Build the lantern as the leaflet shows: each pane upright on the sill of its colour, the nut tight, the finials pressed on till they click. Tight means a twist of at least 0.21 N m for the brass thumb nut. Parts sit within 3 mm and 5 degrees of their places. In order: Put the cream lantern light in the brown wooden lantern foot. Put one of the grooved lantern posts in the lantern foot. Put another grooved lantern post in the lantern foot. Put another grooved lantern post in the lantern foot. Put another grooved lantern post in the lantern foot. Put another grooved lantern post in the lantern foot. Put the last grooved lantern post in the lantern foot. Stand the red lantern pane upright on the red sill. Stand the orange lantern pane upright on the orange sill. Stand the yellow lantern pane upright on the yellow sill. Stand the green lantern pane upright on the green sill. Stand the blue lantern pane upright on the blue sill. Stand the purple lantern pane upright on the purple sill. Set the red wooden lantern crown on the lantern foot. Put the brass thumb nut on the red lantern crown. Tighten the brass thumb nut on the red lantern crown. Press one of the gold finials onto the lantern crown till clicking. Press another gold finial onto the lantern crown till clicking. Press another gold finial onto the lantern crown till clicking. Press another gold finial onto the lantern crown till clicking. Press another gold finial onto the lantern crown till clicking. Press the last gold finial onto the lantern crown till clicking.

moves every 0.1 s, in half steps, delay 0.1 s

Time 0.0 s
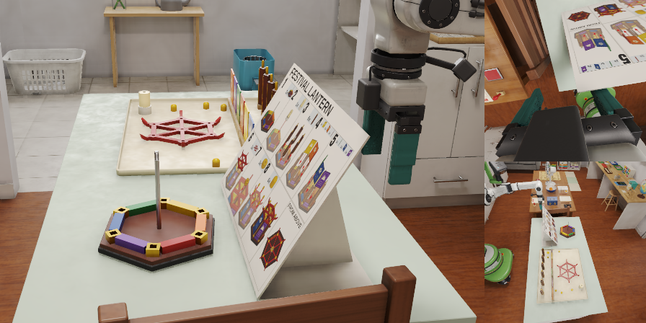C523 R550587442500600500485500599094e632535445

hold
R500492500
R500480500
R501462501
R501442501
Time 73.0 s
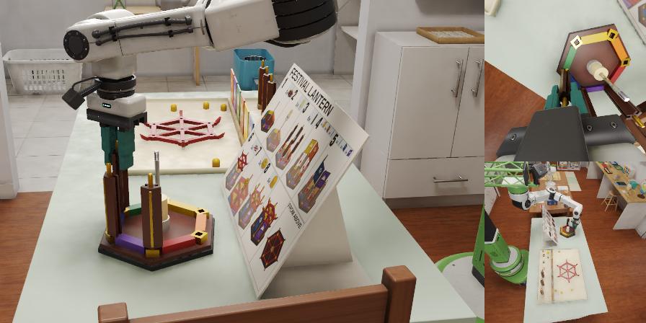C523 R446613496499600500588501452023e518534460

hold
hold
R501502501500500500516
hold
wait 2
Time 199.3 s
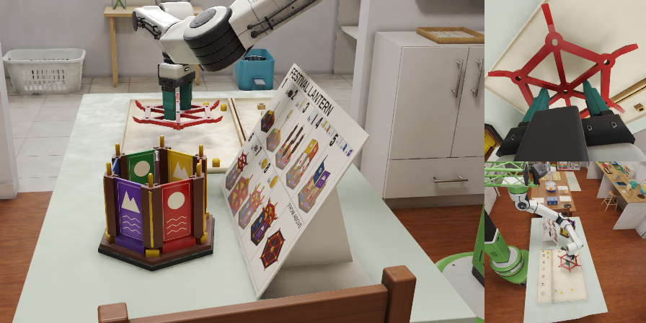C523 R462623599500600500541500591067e488560521

R500454397499502499500
R500456397499504499500e525478409
R500456397e528474412
R500456397e533474415
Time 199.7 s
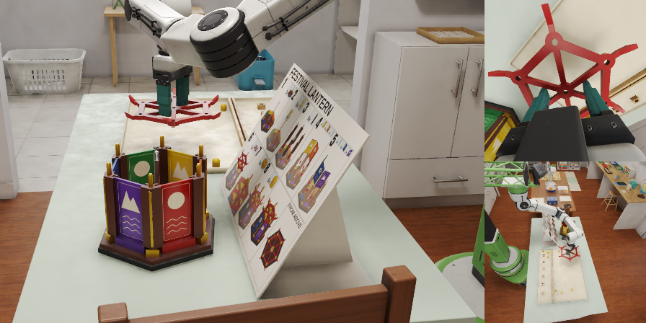C523 R461612575500600500543500590067e494555496

R500456397500502500500e537474419
R498456398e540472422
R498456398499502499500
R498456398499502499500
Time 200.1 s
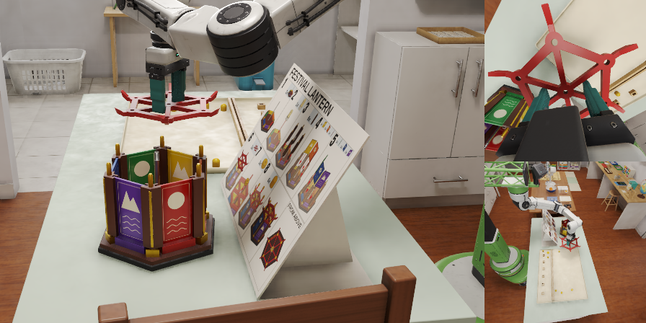C523 R461604556499600501544500590067e501551483

R498456398
R498456398500502500500
R500458400e550464443
R500460397499502499500
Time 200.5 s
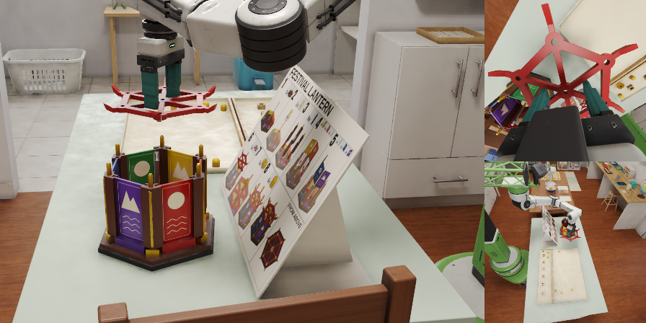C523 R461594531500600501545500589067e514544466

R498464395
R498474395500502500500
R498488395500504500500
R499516408e549492474
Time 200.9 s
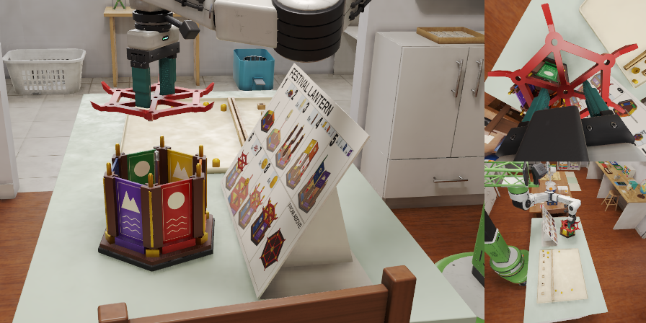C523 R460587509500600501547499588067e526539456

R499542428
R499550457499502501500
R501540483
R502522496
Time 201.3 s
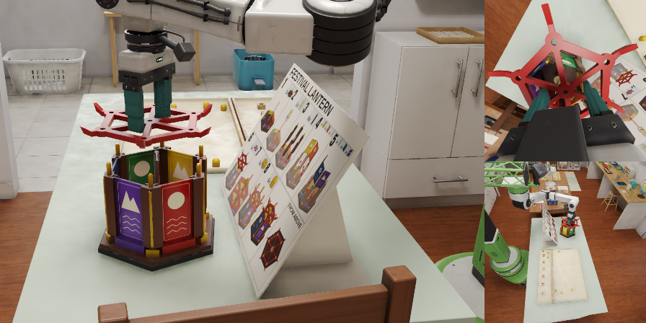C523 R460594496500600500548499588067e532541455

hold
hold
hold
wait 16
R505500487
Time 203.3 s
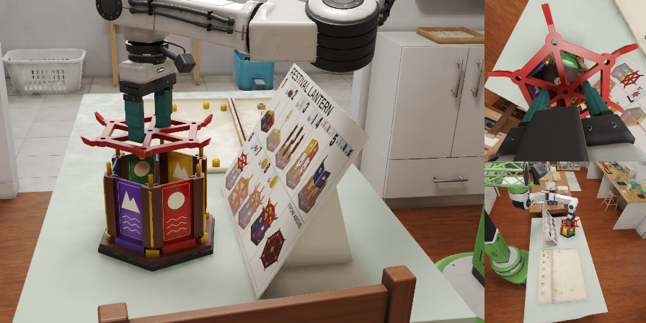C523 R460597495500600500549500587067e533542455

R512500472
R517500462
R517502462
R511508471
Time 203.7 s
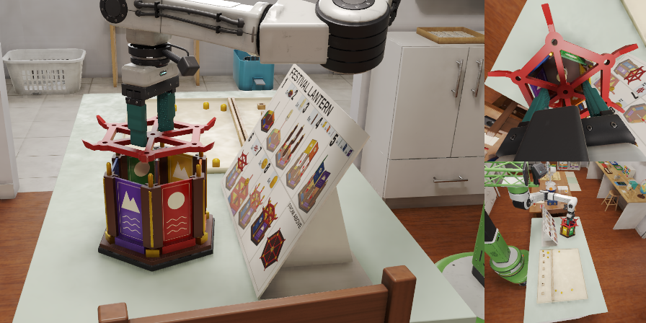C523 R463597489500600500549500587067e538542453

R506514483
R503516494
R501516499
R500516500
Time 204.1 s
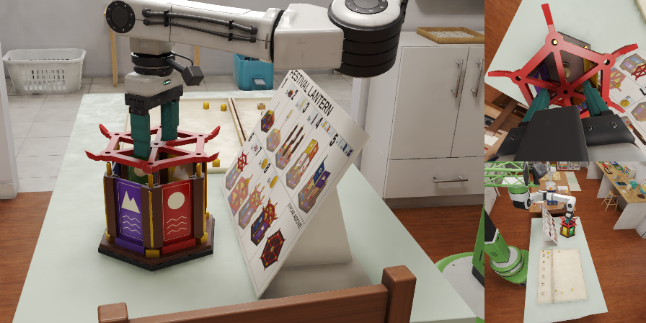C523 R464600486500600500549500587067e540543453

R500514500e499502501
R500514500e499502501
R500516500e499502501
R501518501e500506503
